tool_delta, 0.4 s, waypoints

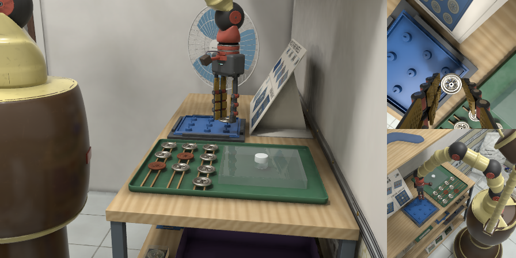R 99 311 1145, 0 100 -1, 60 0 -80, 43. Camera 388, 0 30 95, 100 0 0

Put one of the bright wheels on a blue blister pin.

R519489507500501500490
